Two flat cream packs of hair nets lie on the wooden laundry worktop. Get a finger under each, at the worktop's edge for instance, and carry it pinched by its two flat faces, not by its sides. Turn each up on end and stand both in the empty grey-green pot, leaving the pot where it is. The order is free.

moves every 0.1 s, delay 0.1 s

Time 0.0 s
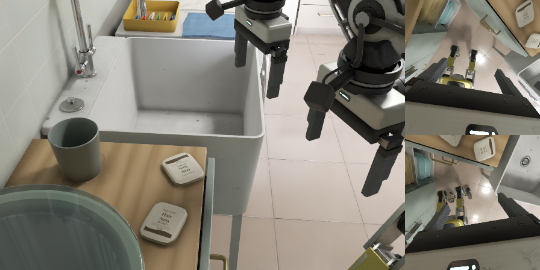C539 R529599413500600500461500592110e573562467 L550594350500600500461500592110e596553297

hold
L500499500
R500501500e499498501 L500496500e500496500
Re499496503 L500493500e500492500
Re498494503 L500490500e500489500
Re498493504 L500487500e500487500
Re498491505 L500484500e500484500
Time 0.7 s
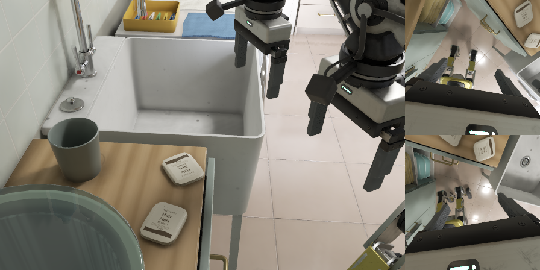C539 R529599413500600500461500592110e572561468 L550591350500600500461500592110e596550297

Re497490505 L500482500e500482500
Re497489505 L500481500e500481500
Re497489505 L500481500e500480500
Re497489505 L500480500e500480500
Re497489504 L500481500e500480500
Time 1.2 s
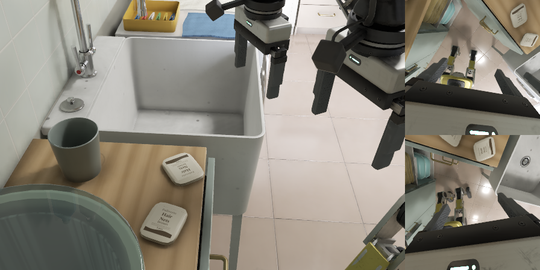C539 R529599413500600500461500592110e571555470 L550582350500600500461500592110e596540297

Re497489504 L500482500e500481499
Re497490504 L500484500e499483499
Re497491503 L500486500e500485499
R500499500e498493502 L500488500e500488500
Re499495501 L500491500e500492500
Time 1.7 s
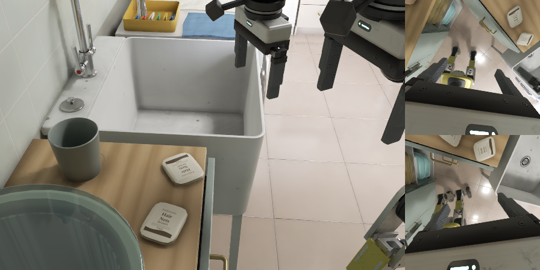C539 R529599413500600500461500592110e569549472 L550572350500600500461500592110e596531297

L500495500e500496500
hold
hold
hold
R500499500500501500500
R498500501500503500500
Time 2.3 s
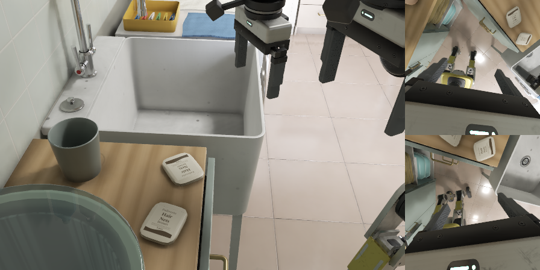C539 R529599413500600500461500592110e569548473 L550569350500600500461500592110e596528296

R497501503499506500500
R495502505499509501500
R493502506498513501500
R492503508498517501500
R491504509498520501500
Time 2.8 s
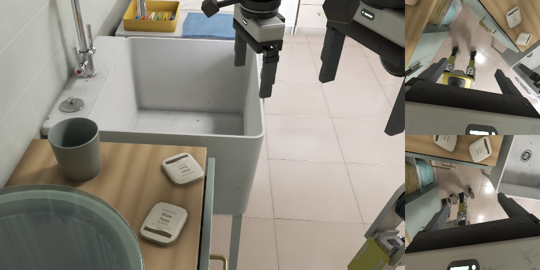C539 R527600414499600498474502597110e569549474 L550569350500600500461500592110e596528297

R489505510497523500500e501512507
R488506512497526500500e500515508
R488508514497529500500
R487510514496531499500
R486512514496533499500e501518507
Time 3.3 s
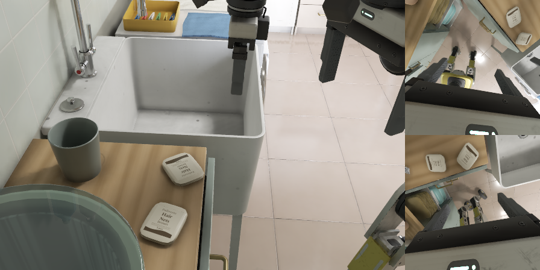C539 R521602420497600494514506599110e570556478 L550569350500600500461500592110e596528296

R486514514496535498500e500520507
R486517514496536497500e499520506
R486518513496537497500e498521505
R487520512496539496500e497523504
R487522511497540495500e496523503
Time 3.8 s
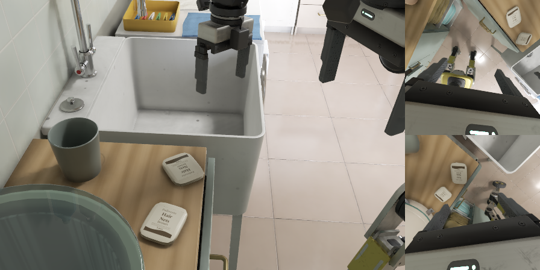C539 R513611428495599488576511564110e570567481 L550569350500600500461500592110e596528296

R488524509497539494500e496522502
R488526507497539494500e494522500
R488527505498539494500e493522500
R489527502499538493500
R490527500499537493500
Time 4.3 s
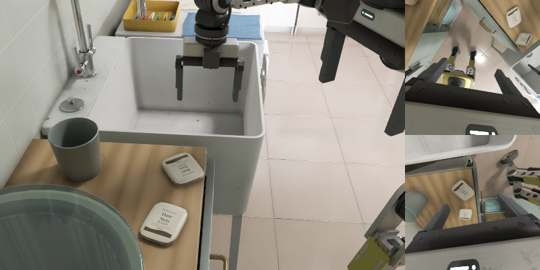C539 R506625433496599485600503494110e567579482 L550569350500600500461500592110e596528297

R490527498500537494500e491519496
R491526496501536494500e490517494
R491525494502534494500e487517491
R491525493502532495500e488515491
R492523492502530496500e489514491
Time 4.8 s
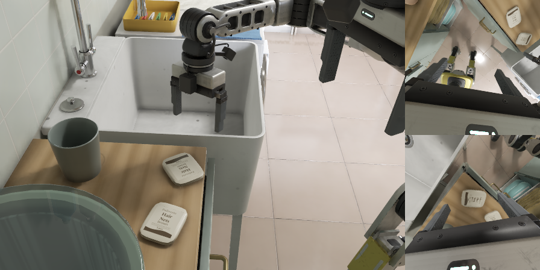C539 R502638432499599487577492437110e561590478 L550569350500600500461500592110e596528297

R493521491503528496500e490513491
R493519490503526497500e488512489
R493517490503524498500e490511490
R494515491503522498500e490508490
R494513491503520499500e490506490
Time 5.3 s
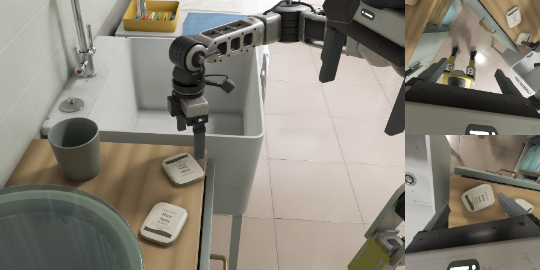C539 R497650427501600492533492406110e555597473 L550569350500600500461500592110e596528297

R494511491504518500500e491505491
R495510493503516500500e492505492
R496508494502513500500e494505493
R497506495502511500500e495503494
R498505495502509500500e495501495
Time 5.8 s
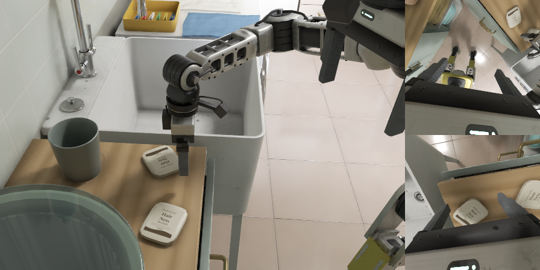C539 R494657422501600498497498400110e550600468 L550569350500600500461500592110e596528297

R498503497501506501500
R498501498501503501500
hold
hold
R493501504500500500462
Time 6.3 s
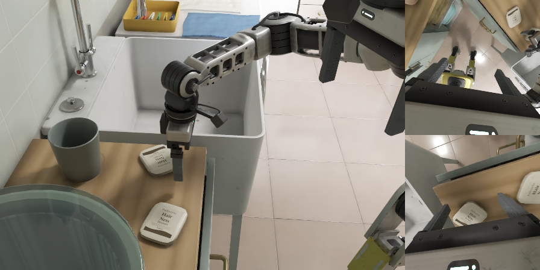C539 R493658421500600500487500401110e549601467 L550569350500600500461500592110e596528297

R484501509
R477501513
R473501514
R476502513
R482502510500500500500
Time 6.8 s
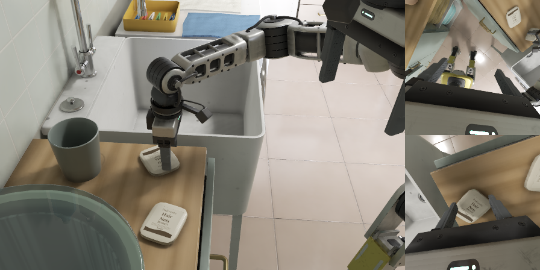C539 R484659426500600500487500401072e546602463 L550569350500600500461500592110e596528297

R491501506
hold
hold
R500500500500501500500
R500502500
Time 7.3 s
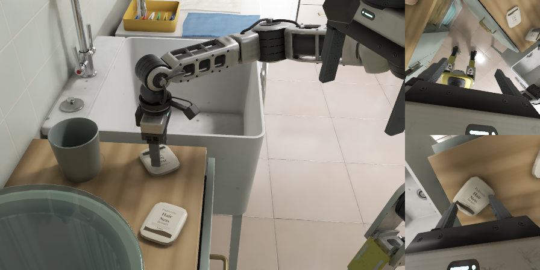C539 R479659428500600500487500401072e544603460 L550569350500600500461500592110e596528297

R500504499
R500506499
R500506499
R500505500
R500505500
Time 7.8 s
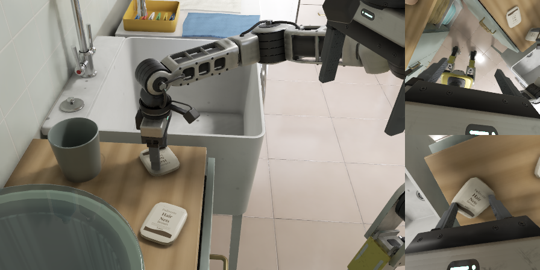C539 R479662428500600500486500401072e544603460 L550569350500600500461500592110e596528297

R500505500
R500505499
R500507500
R500501500
hold
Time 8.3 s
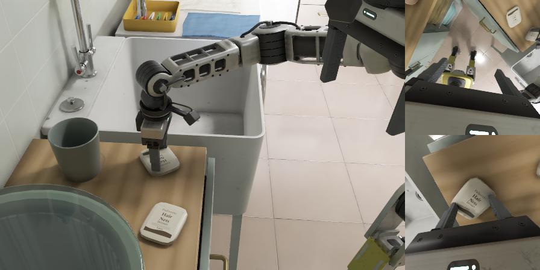C539 R479663428500600500486500401072e544604460 L550569350500600500461500592110e596528297

hold
hold
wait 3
R500503500
R500504500
R501505499
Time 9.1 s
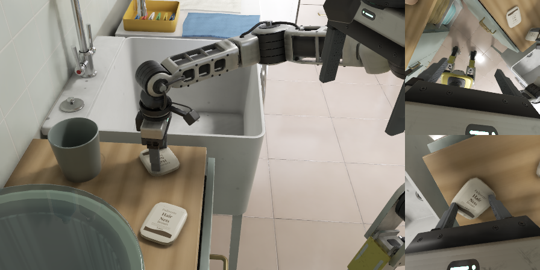C539 R479663428500600500486500401072e544604460 L550569350500600500461500592110e596528297

R505505498500496500500
R509505495500492500500
R515506493500488499500
R518506492500485499500
R520506491500483499500
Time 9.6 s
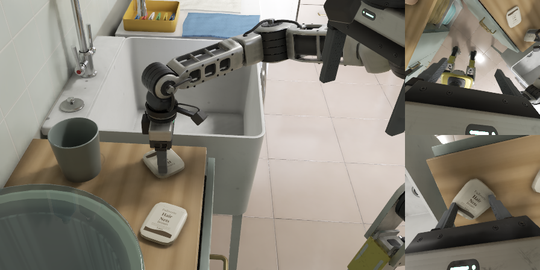C539 R482663426499600500496500400072e545603462 L550569350500600500461500592110e596528297

R521506490500482499500
R522506490500481498500
R522506491500482498500
R522505491501482499500
R522505491501482499500
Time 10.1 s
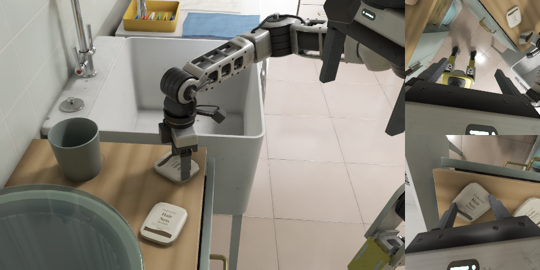C539 R492663421499600500528500404072e549602466 L550569350500600500461500592110e596528297

R521506491500482498500
R520506491500483498500
R517505492501486499500
R513505494501489499500
R509505498
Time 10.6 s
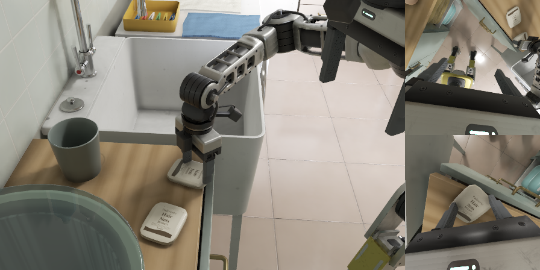C539 R501663417498600500555501417072e551601469 L550569350500600500461500592110e596528297

R505505500500498498500
hold
hold
R506505501501497499500
R510505501501495499500
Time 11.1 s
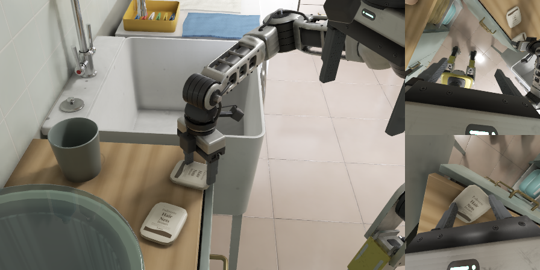C539 R503663416499600500560500420072e552600469 L550569350500600500461500592110e596528297

R511505501500494498500
R511505501500495498500
R508505500501497499500
hold
hold
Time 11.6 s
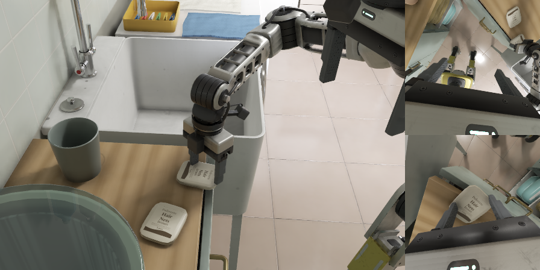C539 R507663416498600500566501425072e553599471 L550569350500600500461500592110e596528297

hold
R502501500
R503497501
R503495501504498501500
R504494500508496503488
R507495499512495504500
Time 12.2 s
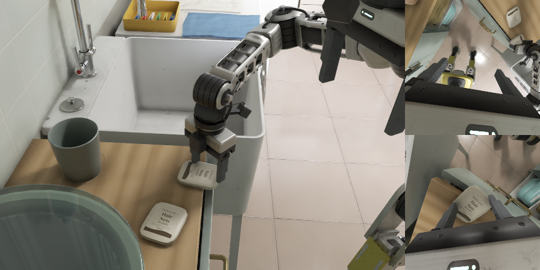C539 R508661416498600504568505426071e553599471 L550569350500600500461500592110e596528297

R508495500515494505500
R508495500515494506500
R507496500515495506500
R504500499515495507500
R502504498515495508500
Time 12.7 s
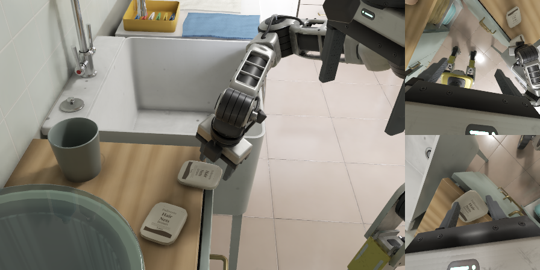C539 R512659416488595528573528437060e549602466 L550569350500600500461500592110e596528297

R502505499514495508500
R502505499514496508500e490507485
R500505499514496509500e488503483
R497504499513496510500e489503483
R496505500513497511500e489502483
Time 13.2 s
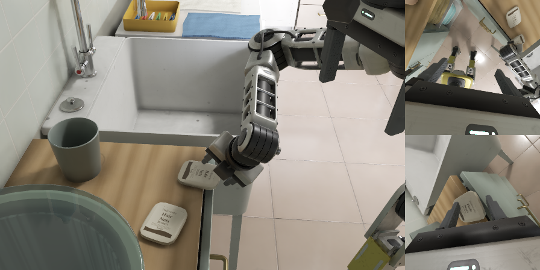C539 R512662415468579552570557457060e543607458 L550569350500600500461500592110e596528297

R495505500513497511500e485495480
R494503500512498512500e481486477
R492500501511498512500e480480474
R491499502511498513500e481479472
R490498503510498513500e484482470
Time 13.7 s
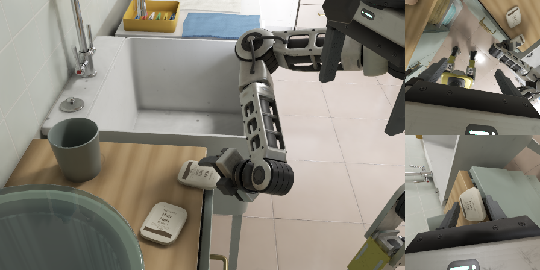C539 R508663416450556566556579475060e535602446 L550569350500600500461500592110e596528297

R491498503509499511500e487485472
R493498502507499509500e490487476
R496495501503499503500e495489489
R498491500499500497500
R498488501498500493500
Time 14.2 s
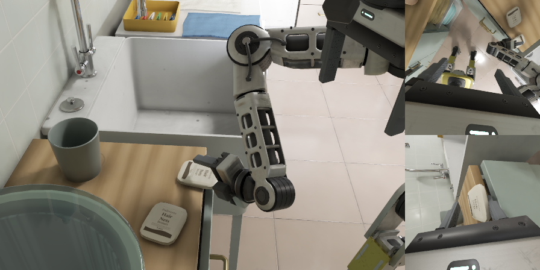C539 R505661417441540570544589486060e528594434 L550569350500600500461500592110e596528297

R497487501498500492500
R496488501498500493500
R497491501498500495500
R498495501499500497500
hold
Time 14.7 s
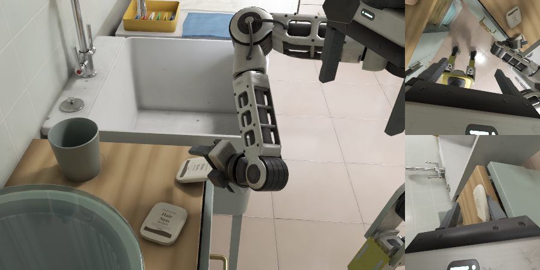C539 R503655417446549569554583483060e529588439 L550569350500600500461500592110e596528297

R500500500
R500500500500500500460
R500500500500500500460
R500500500500500500466
hold
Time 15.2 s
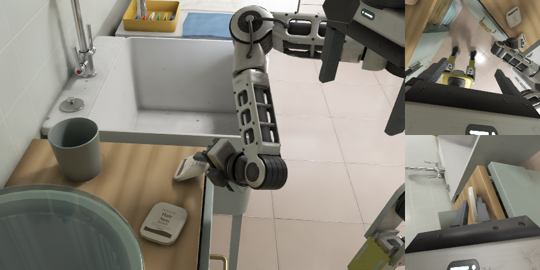C539 R503654417447550569555582483011e529587440 L550569350500600500461500592110e596528297

hold
hold
R498495501501497498500
R495489502503494496500
R493484503504491495500
R491482504505488494500
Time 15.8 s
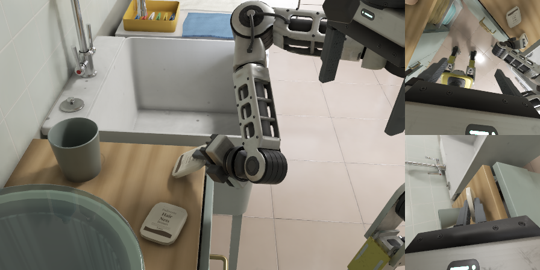C539 R502652418445550567558581487011e530586441 L550569350500600500461500592110e596528297

R488480504505487493500
R486480504506486492500
R485481504506485492500
R485482504506485492500
R485483503506485492500
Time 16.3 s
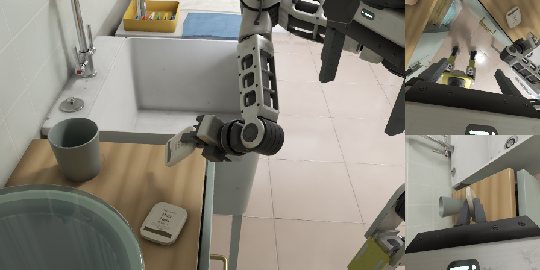C539 R494641420436552556569571514011e534577450 L550569350500600500461500592110e596528297

R484484503506485492500
R483484502506485492500e514499520
R483484502506485492500e515504521
R483484502506486491500e514504519
R483484501506485492500
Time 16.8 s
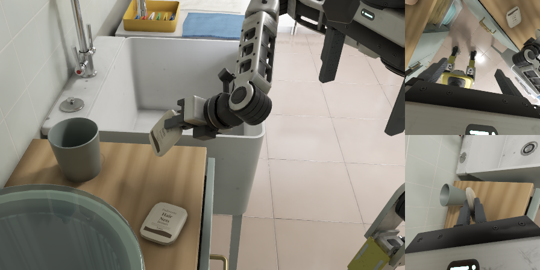C539 R486633421431557544572558538011e542574461 L550569350500600500461500592110e596528297

R482484500506485492500
R482484500506485492500
R482484500506485492500
R483484501506485492500e507500507
R483484501506485492500e505501505
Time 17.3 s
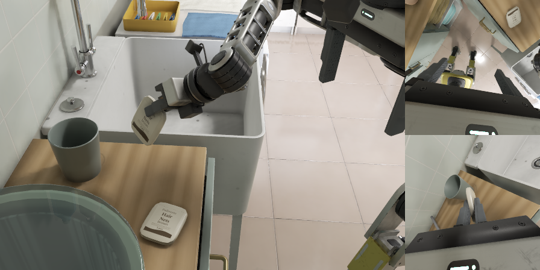C539 R477624422430564531566541563011e547573467 L550569350500600500461500592110e596528297

R483485501506485492500
R482487501507485492500
R479488500507485491500
R475491498506485491500
R471495498506485492500
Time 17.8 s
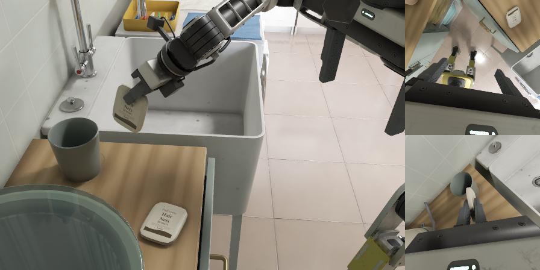C539 R467616422433572520550523583011e548572468 L550569350500600500461500592110e596528297

R467499498506485492500
R464501497506485492500
R463502496506485492500
R463503497506485492500
R464503498506486493500
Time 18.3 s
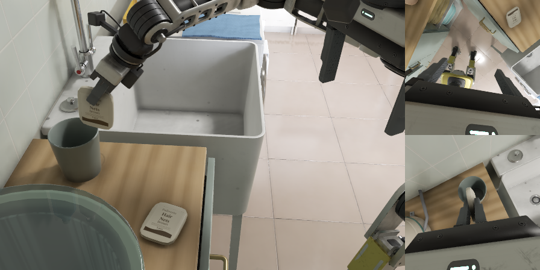C539 R448615421442581510527508596011e540568456 L550569350500600500461500592110e596528297

R468503498506487494500
R474502498505490495500
R481502498503492496500
R490501499
R496500501501499499500
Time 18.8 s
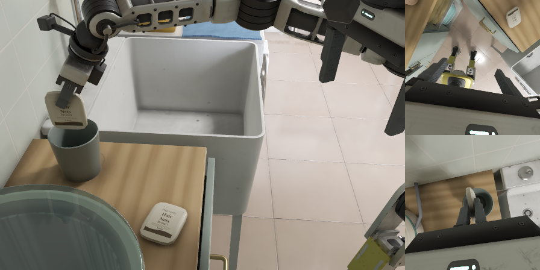C539 R433617420450586505506497600011e530571437 L550569350500600500461500592110e596528297

hold
R500500500
R500501500
R500508500
R500516500
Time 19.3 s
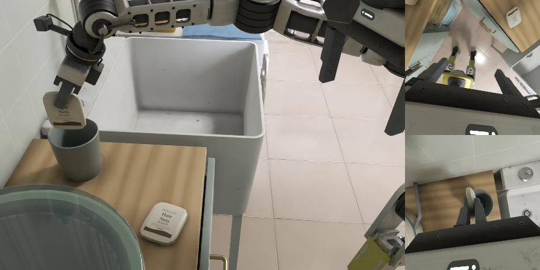C539 R431617420450587505505497600011e529571435 L550569350500600500461500592110e596528297

R500525500
R500531500
R501534499
R500534498
R500533499
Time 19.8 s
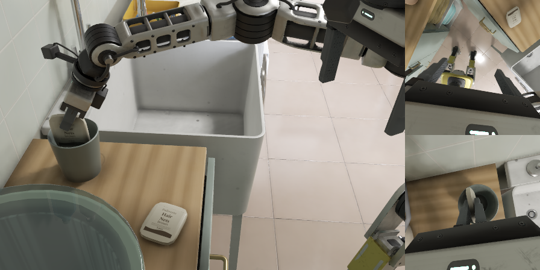C539 R432631419450587506505497600011e528577436 L550569350500600500461500592110e596528297

R500530499
R500523499
R500517499
R500512499
R500508499
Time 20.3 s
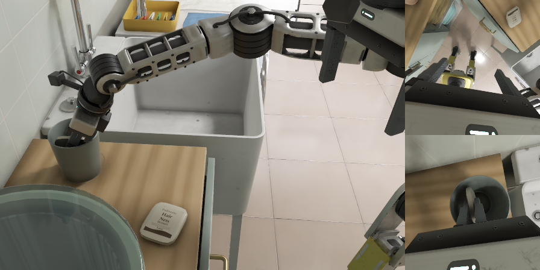C539 R432646419450587506505496600011e527584434 L550569350500600500461500592110e596528297

hold
hold
R500500500
hold
R500500500500499500507
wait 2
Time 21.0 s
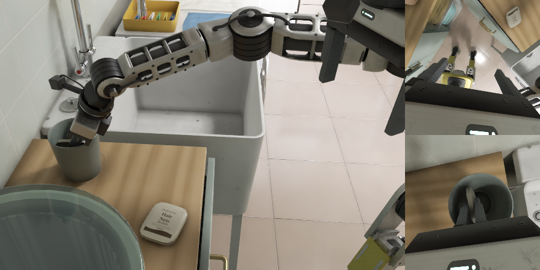C539 R432647419450587505505497600011e527585433 L550569350500600500461500592110e596528297

hold
hold
R500497499
R500493497
R500488496
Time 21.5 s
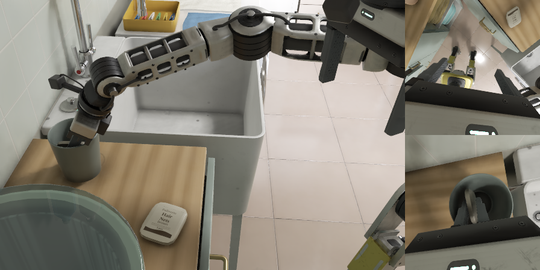C539 R431646418450587505504497600018e527585433 L550569350500600500461500592110e596528297

R500484496
R500479498
R501476498500501500500
R505473496499503499500e501481502
R510473493498506497500e502481502
